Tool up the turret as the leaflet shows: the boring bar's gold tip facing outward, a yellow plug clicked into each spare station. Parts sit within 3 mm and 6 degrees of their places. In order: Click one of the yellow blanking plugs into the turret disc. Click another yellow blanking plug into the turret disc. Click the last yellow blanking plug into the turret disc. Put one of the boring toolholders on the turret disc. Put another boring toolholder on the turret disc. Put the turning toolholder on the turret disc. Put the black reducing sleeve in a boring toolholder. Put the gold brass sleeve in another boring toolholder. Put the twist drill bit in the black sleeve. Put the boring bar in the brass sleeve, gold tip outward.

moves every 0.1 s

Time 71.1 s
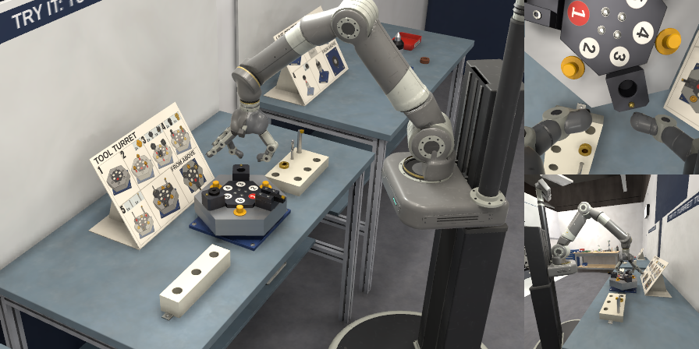C532 R493795743500600501405500531043t500466658i530622659m500532660r470624657e560667700

R530501542500493499500
R530504541500493499500i500504496
R530507542500493500500
R530510542500494500500
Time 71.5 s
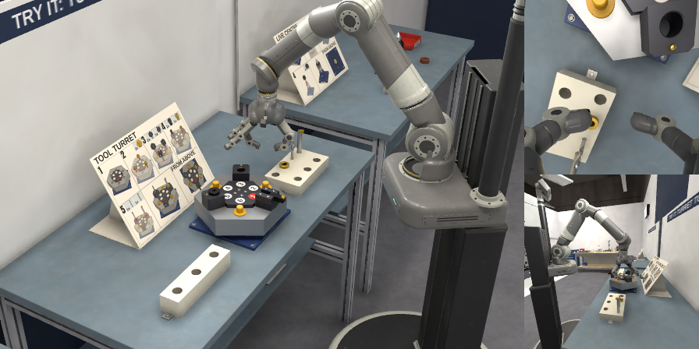C532 R509798764500600500402500519043t500466658i530622659m500532660r470624657e564666710

R529515540500494499500
R526521537500494499500
R522527531500495500500
R517532523500497500500
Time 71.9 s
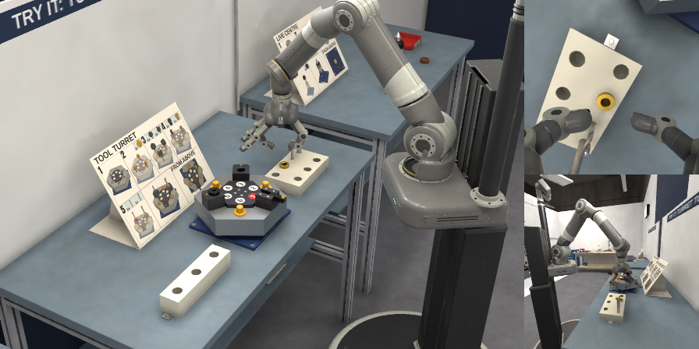C532 R520808779501600499401501511043t500466658i530622659m500532660r470624657e564670721

R510530514500498500500
R504522506
R501512501
R501504500
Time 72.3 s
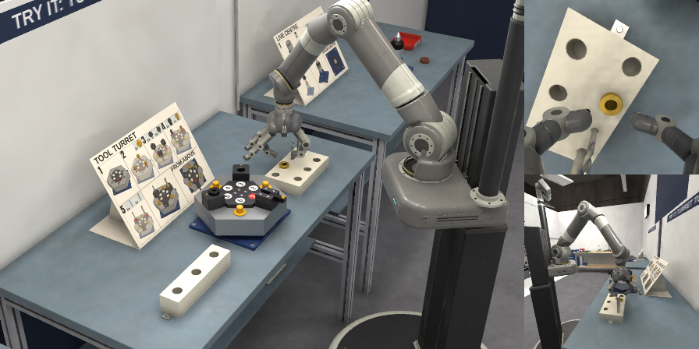C532 R521816782501600499400501509043t500466658i530622659m500532660r470624657e561676727

R500500500
R500500500
hold
R500503500
R500508500
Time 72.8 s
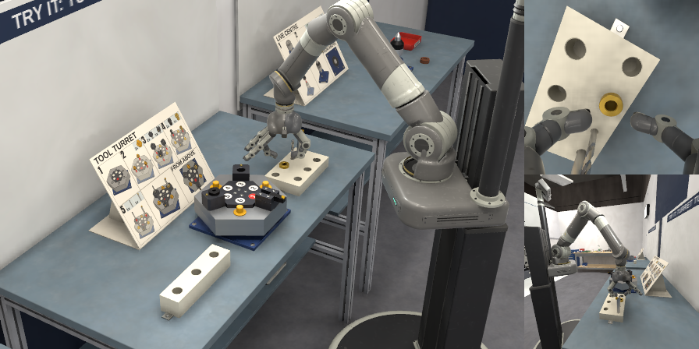C532 R521818782501600500400501509043t500466658i530622659m500532660r470624657e561676727

R500513500
R500517500
R499516500t500507500i500503497m500495500
R499512500
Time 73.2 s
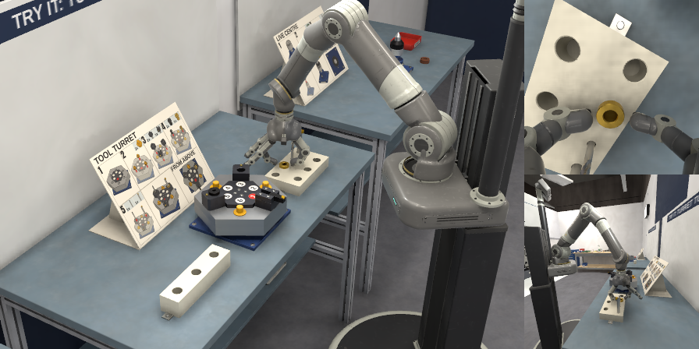C532 R521824782501600499400501509041t500466658i530622659m500531660r470624657e558679730

R500507500m500495500
Rt500501500i500503497m500495500
Rt500498499m500495500
Rm500495500
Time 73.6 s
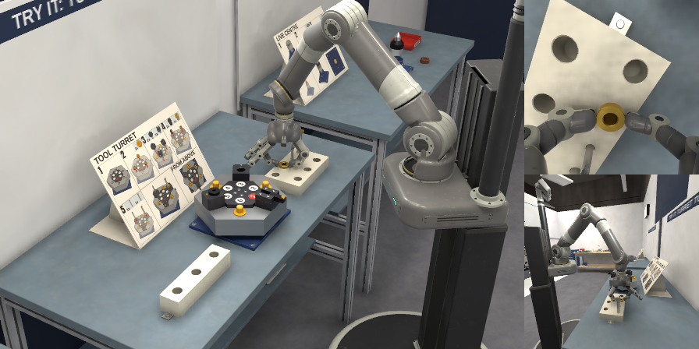C532 R521825782501600500400501509031t500470658i530621661m500524660r470624657e558680731

Rt500501499m500498499
Rt500507497i500501499m500492496r500495504
Rt500512496i500497502m500485493r500493506
Rt500512495i500494505m500483491r500492506
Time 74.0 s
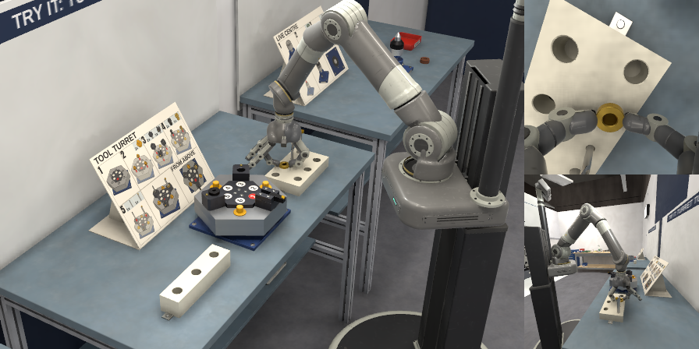C532 R521826782501600500400501509027t500472657i530616664m500522659r470620661e558680731

Rt500512496i500493505m500482492r500492506
Ri500495503m500481492r500492506
R500499500t500512495i500496503r500492505
R500497500i500493504m500481491r500492505
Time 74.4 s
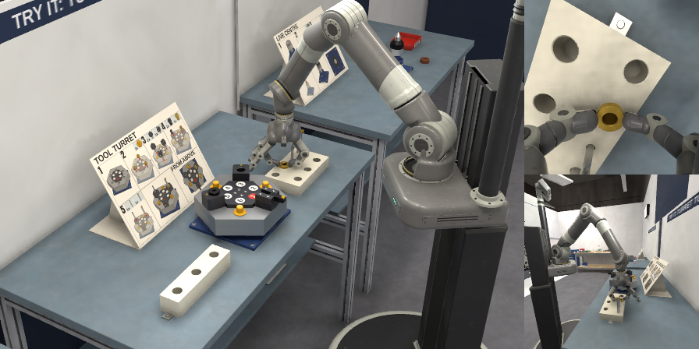C532 R521825782501600500400501509026t500473657i530610668m500522659r470611667e558680730

R500493500i500493504r500492505
R500487500i500496502r500492505
R500478500i500495502r500492504
R499470499i500495503r500491504
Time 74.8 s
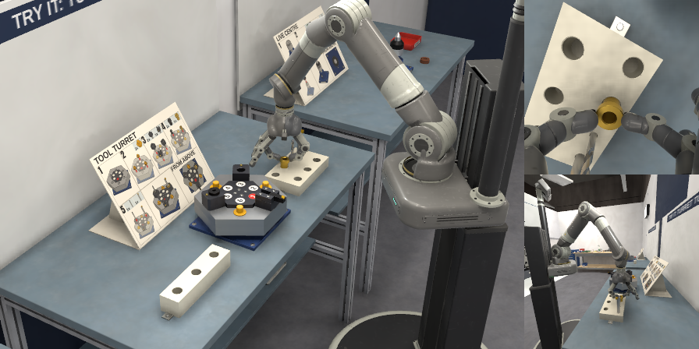C532 R521818782501600500400501509025t500473658i530602673m500521659r470600673e560677728

R499462498i500494503r500493504e512482483
R497456496500501500500i500494503
R493454491500503500500i500497501
R488456485500505499500i500497501
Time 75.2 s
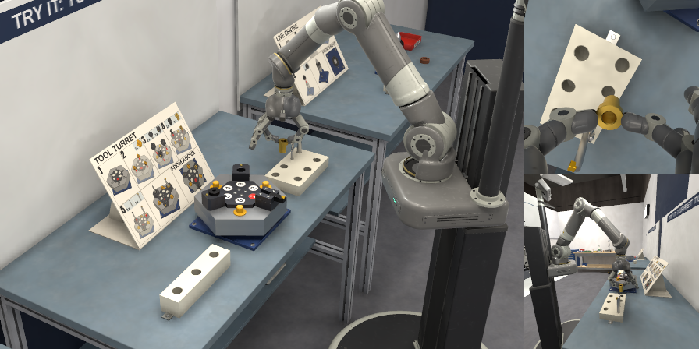C532 R519799779500600500401500512025t500473658i530596676m500521659r470595676e566668720

R481462478500506499500
R475471471500508499500
R471481465499510500500
R470489463499511500500
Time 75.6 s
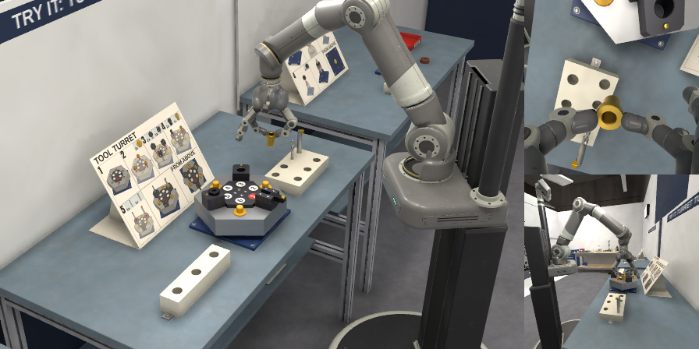C532 R508787765501600500403501526025t500473658i530595676m500521659r470595677e568664710

R469495463500511500500
R468499462500511500500
R469501461499511500500
R471503463499510500500
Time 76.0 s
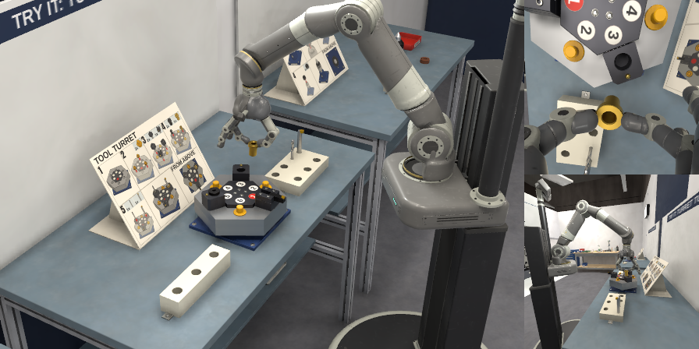C532 R494787748501600500409501542025t500473658i530595676m500521659r470595677e564665702

R474506469500509500500
R480508476500507500500
R488508485500504500500
R495506493
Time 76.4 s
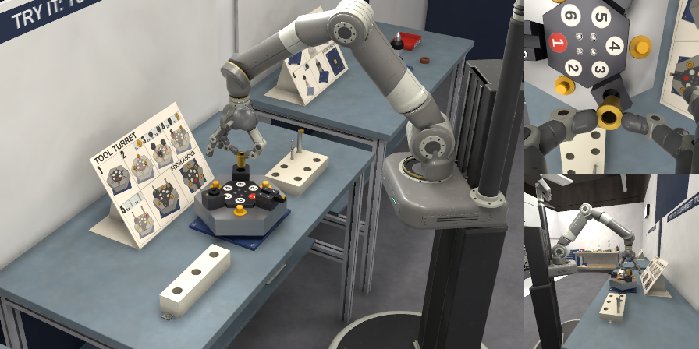C532 R486791739502600500414501550025t500473658i530595676m500521659r470595677e558669698

R498503498
R500500500499500501500
hold
hold
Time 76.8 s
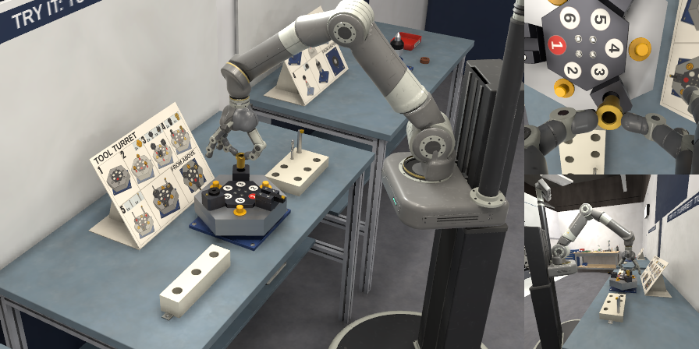C532 R486791739501600499414501550025t500473658i530595676m500521659r470595677e558669698

R499502500499500497500
R498505500498500495500
R499507501498500496500
R500508501
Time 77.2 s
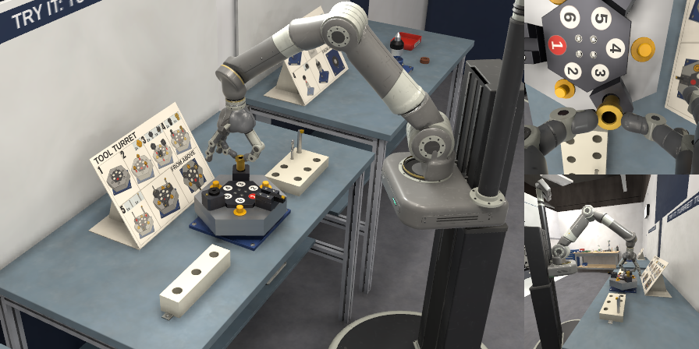C532 R486793739506600497414507550025t500473658i530595676m500521659r470595677e554672699

R501510500
R501512499
R500513500
R500512500
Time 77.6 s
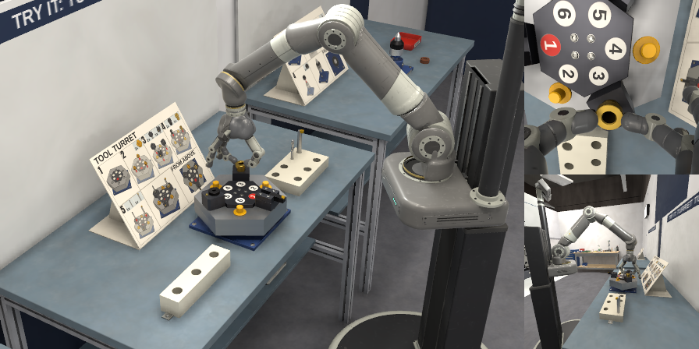C532 R486799739506600497414507550025t500473658i530595676m500521659r470595677e552674700

R500510500
R500508500
R500504500
hold
hold
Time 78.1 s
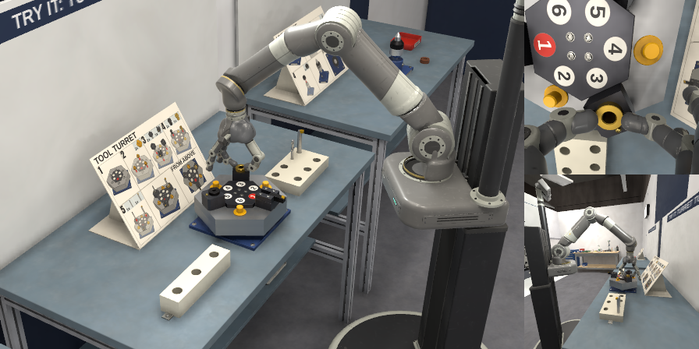C532 R486802739506600497414507550026t500472658i530595676m500521660r470595677e551675700

Rt500506497m500491496
R500500500t500500501m500499500
Rt500498500m500501500
Rt500497500m500503500
Rt500495500m500504500
Rt500491501i500508496m500510500r500508496
Rt500494500i500517491r500517491
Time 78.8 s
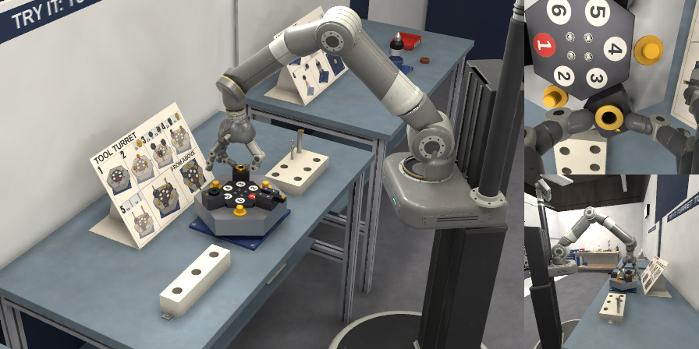C532 R486802739506600497414507550038t500466658i530599674m500528660r470598675e551675700

R500497500t500497500i500517490r500521487
R500492500i500516489r500519487
R503487504t500503500i500516488m500495500r500515488
R511487514501500501500t500510500m500495500
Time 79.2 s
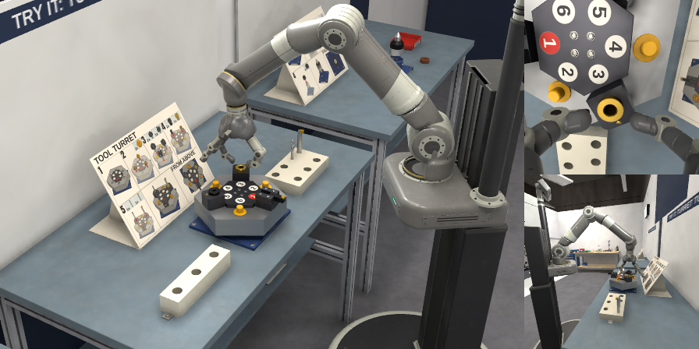C532 R487798740506600497414506550041t500466658i530621660m500530660r470621660e552674700

R520490525501500502500t500509500
R526494533501500502500t500505500m500495500
R529497538501500502500t500503500
R530499538501500502500t500497500m500499500
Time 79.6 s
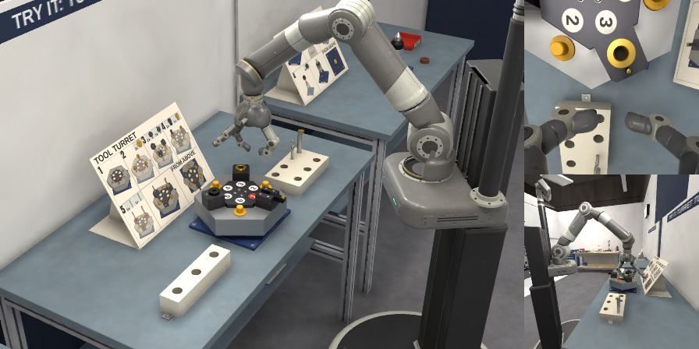C532 R498796756502600499414502550028t500473658i530625657m500525660r470624657e559669705

R530500538501500503500t500502498i500498502m500495498r500497502
R529501538502500503500t500501499i500499500m500499500r500501500
R529502539502500502500t500502499i500499501m500495499r500499501
R529502538502500502500t500500501i500501499m500501501r500502499
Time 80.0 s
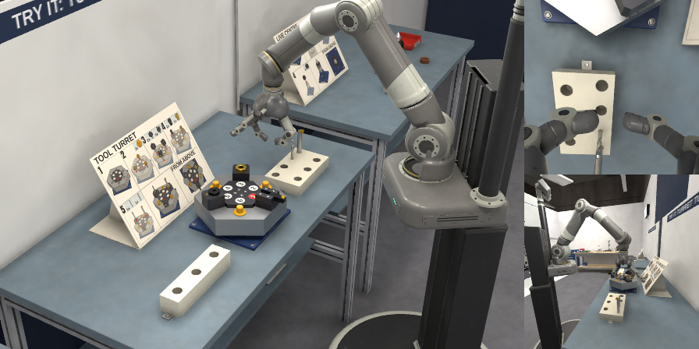C532 R512796773498600501413498550025t500474657i530621660m500522659r470624658e564667712

R530504538502500502500t500501501i500504496r500501499
R530505538502500503500i500503497
R528508536t500501500i500503497
R524510531501501502500i500504496
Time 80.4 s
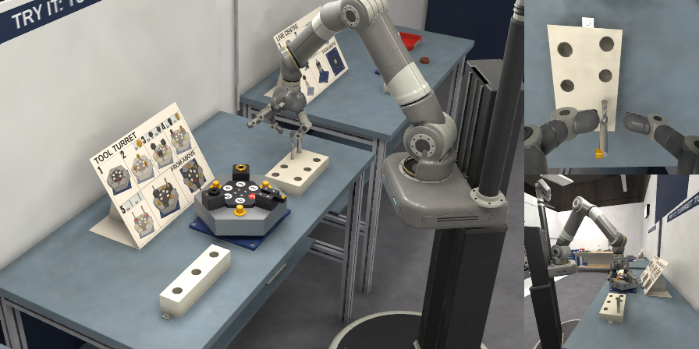C532 R524799789495600503414494550026t500474658i530622660m500523660r470624657e569667721

R518512523
R511512514501500501500
R505510506
hold
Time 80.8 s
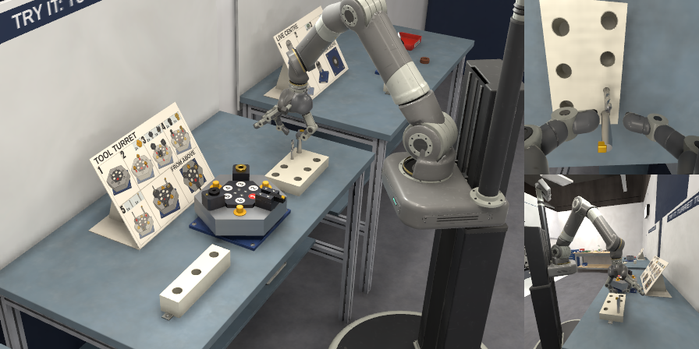C532 R528804794493600504414492550026t500474658i530622659m500523660r470624657e569670727

R500500500
hold
R500500500
R500502500
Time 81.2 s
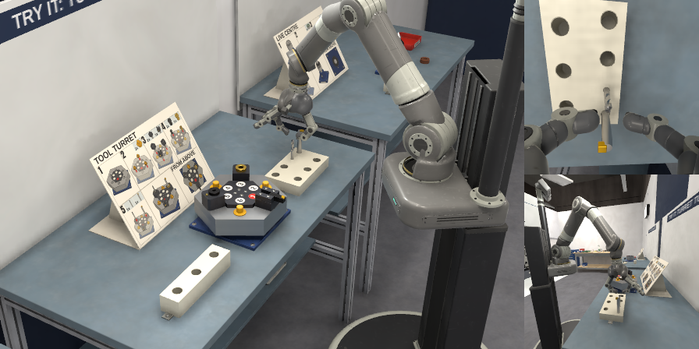C532 R528804795493600504414492550026t500474658i530622659m500523660r470624657e569670727

R500506500
R500512500
R500520500
R500524500i500503497
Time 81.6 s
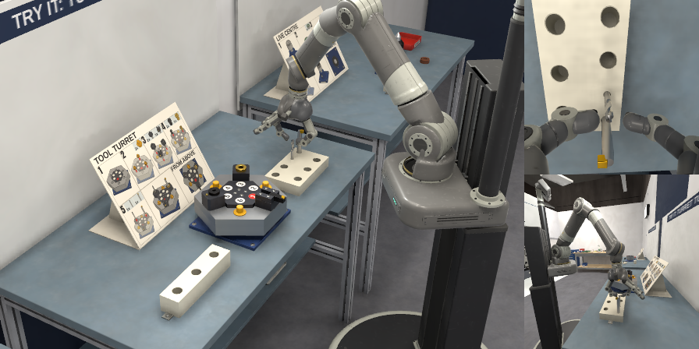C532 R528811795493600504414492550026t500474658i530622659m500523660r470625657e567672729

R500522500t500503499i500502499m500496499r500498502
R500517500t500505500i500503497m500495500r500501500
R501511499
R500506500t500504500i500502498m500496501
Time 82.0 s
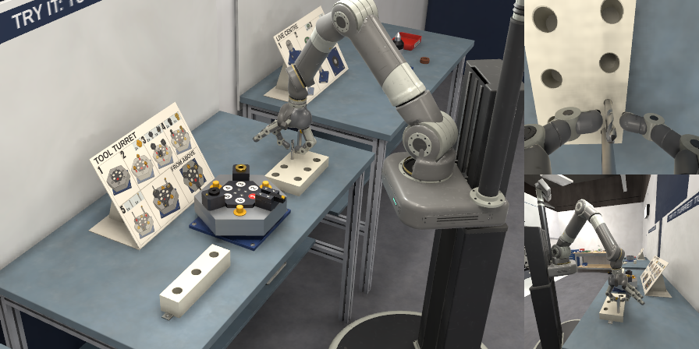C532 R528817795493600504414492550018t500478658i530624658m500519660r470625657e565676732

Rt500503500m500496500
Rt500503500m500495500
R501500500t500504500m500495500
Rt500504500m500495500
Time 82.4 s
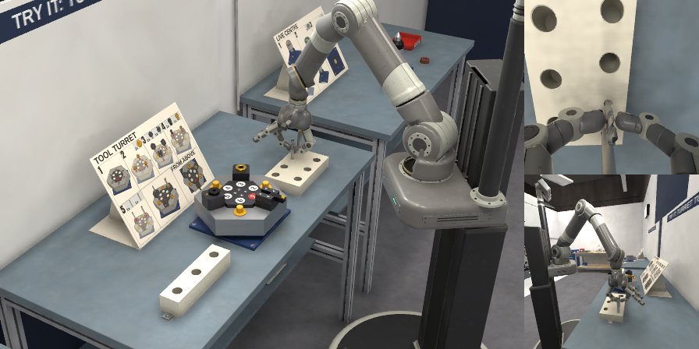C532 R529818795493600504414492550009t500481658i530624657m500514660r470625656e564676733

R500500500t500504500m500495500
Rt500500499m500499499r500499501
Rt500503497i500497503m500494496r500496503
Rt500506495i500493506m500489493r500493506
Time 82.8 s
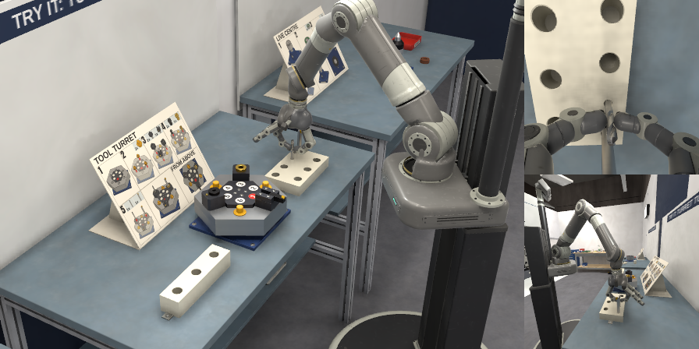C532 R529818795493600504414492550007t500482658i530624657m500512660r470624657e564676733

R500498500t500508495m500487492r500493506
R500494500i500492506m500488493r500492506
R500488500t500508497i500492506m500487494r500492506
R500479500i500492506r500492506
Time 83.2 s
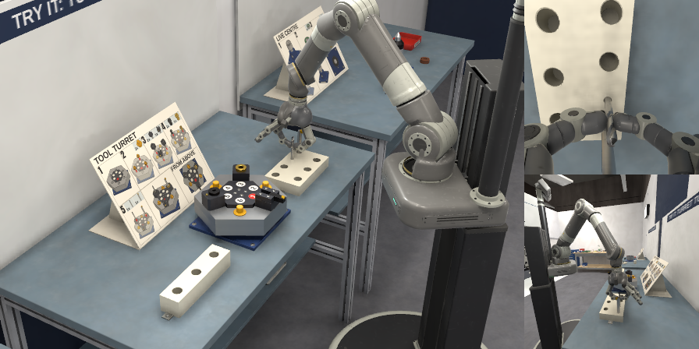C532 R529814795493600504414492550004t500483657i530614666m500511659r470614666e565675731

R500471499i500492505r500492505
R498462497t500508496i500492505r500492505e509484481
R495457493500501500500i500492505m500487493r500492505
R489458484500503500500i500492505r500492505
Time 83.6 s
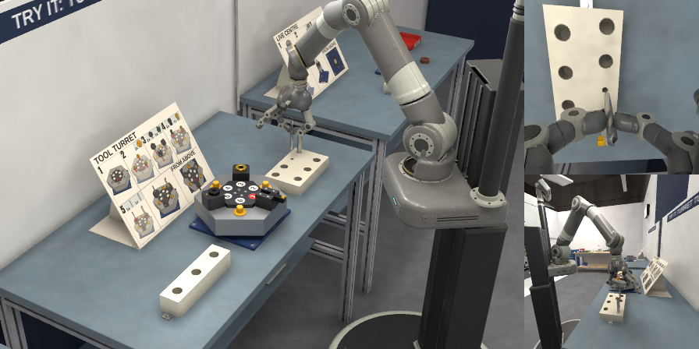C532 R527797792492600505415491551004t500483657i530604672m500511660r470604672e570667723

R484462475500504499500i500492504r500492504
R478468469500505499500i500495502r500496502
R474475464499506499500i500497501r500497501
R473481461499507500500i500496501r500497501
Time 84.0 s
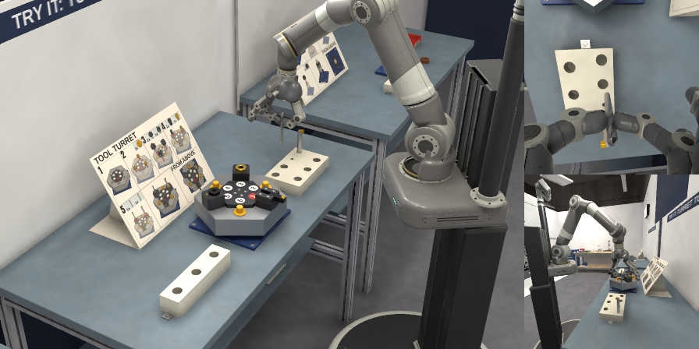C532 R517784778493600505419492558004t500483657i530598675m500511660r470598675e574661711

R472485460500507500500
R472488460500507500500
R472491459499507500500
R471493458499506500500
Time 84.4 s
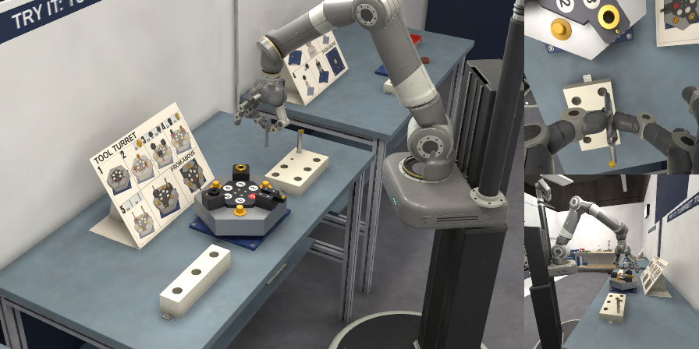C532 R504779760494600506426492567004t500483657i530594676m500511660r470595676e574659702

R471494459500506500500
R471496458500507500500
R471498458499507500500
R471498458499507500500
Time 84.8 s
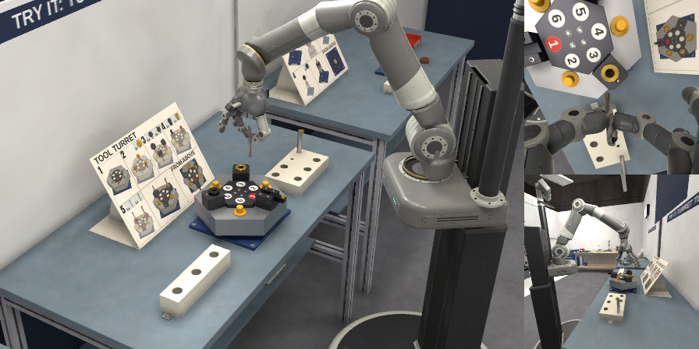C532 R493777743494600506433492574004t500483657i530594676m500511660r470595676e571660694

R471499458500507500500
R471500458500506500500
R472501458499506500500
R471502459500507501500
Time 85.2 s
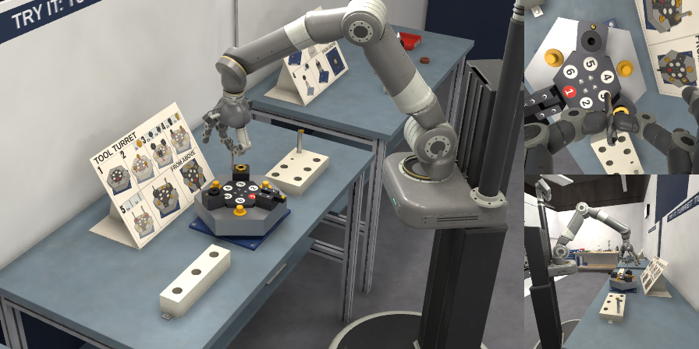C532 R478777722496600507443492581004t500483657i530594676m500511660r470595676e565663687

R473503460500507500500
R476505464500505500500
R480507472500504501500
R487508482499503501500
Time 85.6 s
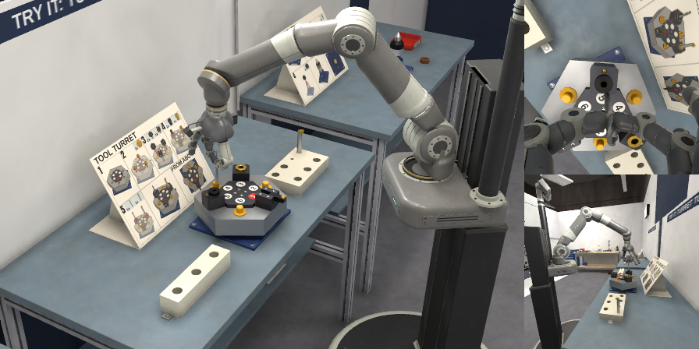C532 R468780708496600507449492586004t500483657i530594676m500511660r470595676e558669680

R493507490
hold
R500501500
R501500500500501500500
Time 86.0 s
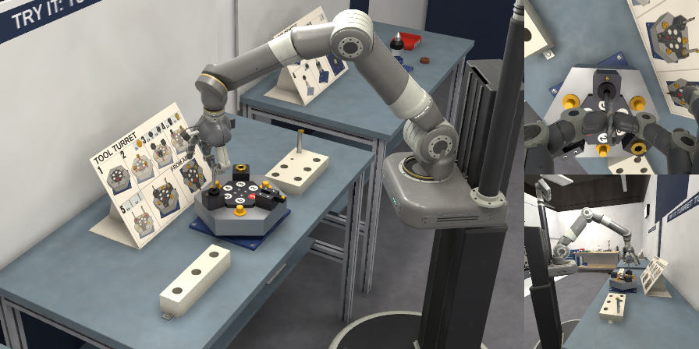C532 R467782706496600507450492586004t500483657i530594676m500511660r470595676e556670679

hold
hold
R499502501
R499504501501500500500
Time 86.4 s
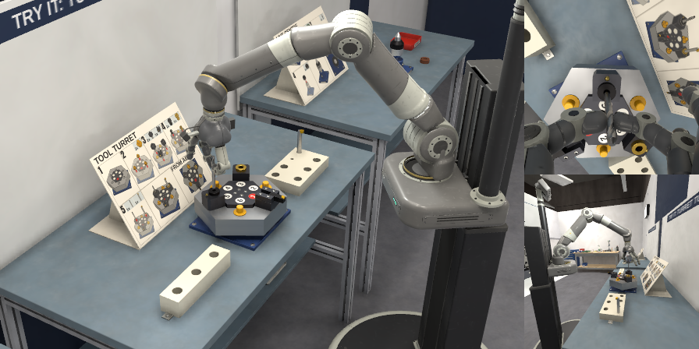C532 R467782706496600507451492587004t500483657i530594676m500511660r470595676e556670679

R500507500
R500508499
R500511500
R500514500
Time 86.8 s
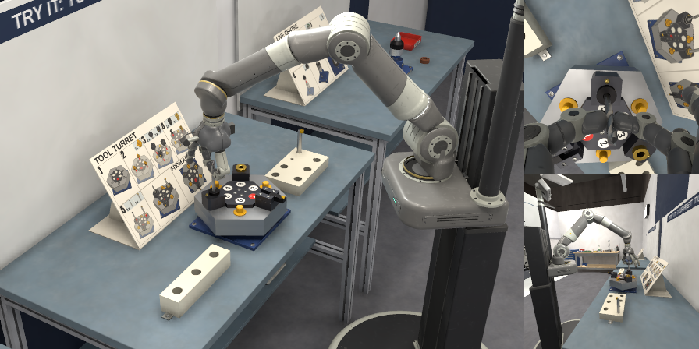C532 R467787706496600508451491587004t500483657i530594676m500511660r470595676e554672678

R500516500
R501515500
R501513500
R500511500
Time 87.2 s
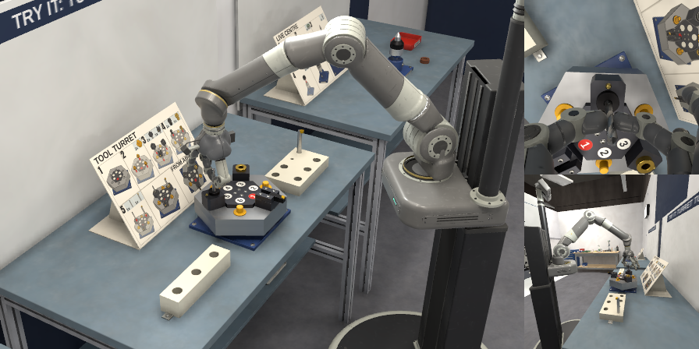C532 R467793706496600508451491587004t500483657i530594676m500511660r470595676e552674678

R500508500
R500505500
R500502500
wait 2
Rt500504498m500493496
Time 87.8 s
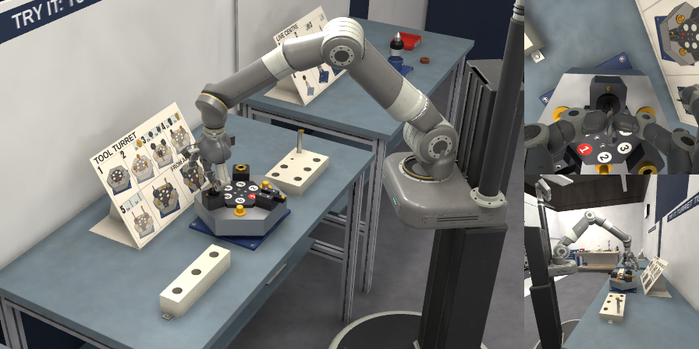C532 R467795706496600508451491587004t500483657i530594676m500511659r470595676e551675678

R500499500t500499500m500499500
Rt500498500m500501500
Rt500497500m500502500
Rt500497500m500504500
Rt500492500i500509496m500510500r500508496
Rt500492500i500519490m500511500r500517491
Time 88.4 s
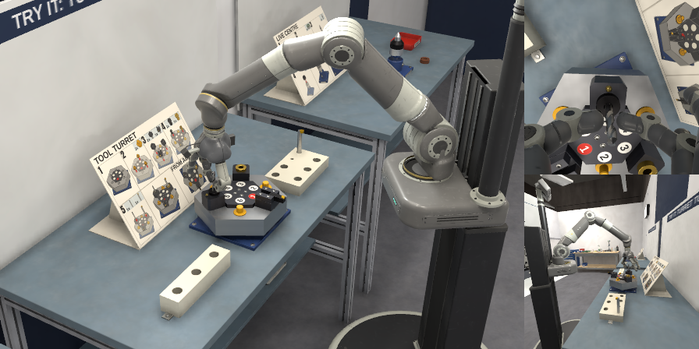C532 R467795706496600508451491587017t500477658i530598674m500518660r470599674e551675678

R500498500t500495500i500518490m500508500r500517490
R500491500i500516490r500516489
R501481501t500497500i500513490m500504500r500514489
R503470503500501500500i500511492r500511491
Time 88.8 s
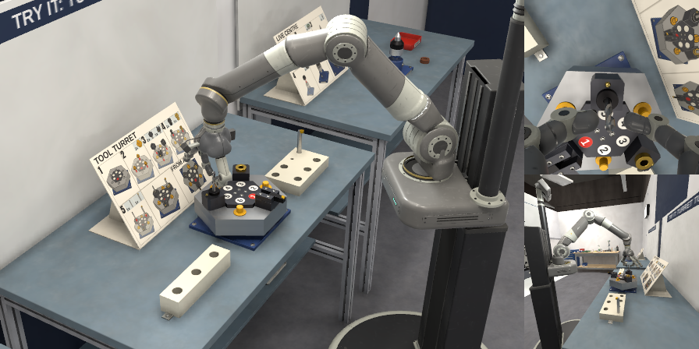C532 R467791706496600508451491587027t500474657i530617663m500524660r470617663e553673678

R507466510500503500500i500507494r500507494
R516475524500509500500i500504497
R525488537499514499500r500502499
R529495543499516499500
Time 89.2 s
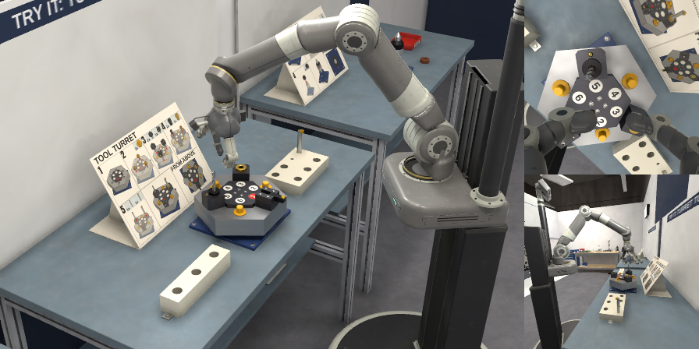C532 R476780719497600508465492593032t500471658i530625657m500526660r470625656e560667681

R529497543500516499500
R529498542500516500500
R529499542500516500500
R529500543500516499500
